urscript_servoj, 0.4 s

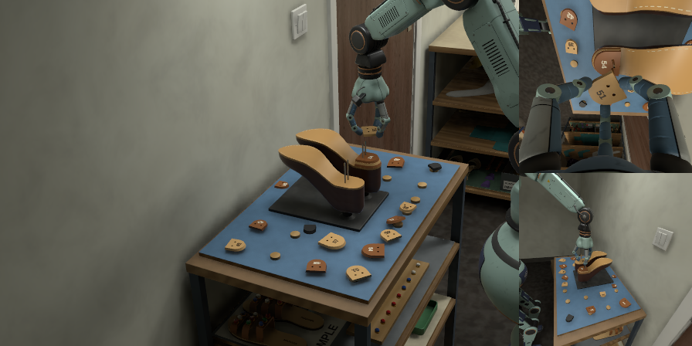R joints 23 24 98 1 54 5, 453 -196 218, -3 0 -100, 87 -49 -2, 45, tips 0 -31 146, 26 15 146, -27 15 146. Torso joints 309. Base. Camera -193 1382 1001, 48 -75 -47, -86 -50 -7
servoj([0.4021, 0.4164, 1.7176, 0.0256, 0.9484, 0.0938])
rq_move(174)
set_thumb([0.000, -0.031, 0.146])
set_index([0.026, 0.015, 0.146])
set_middle([-0.027, 0.015, 0.146])
set_torso([0.309])
set_base([0.000, 0.000, 0.0000])

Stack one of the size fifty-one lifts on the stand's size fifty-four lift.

servoj([0.3612, 0.4121, 1.7391, 0.0239, 0.9364, 0.6487])
rq_move(201)
set_thumb([0.000, -0.020, 0.143])
set_index([0.013, 0.007, 0.141])
set_middle([-0.015, 0.008, 0.142])
set_base([0.000, 0.000, -0.0001])
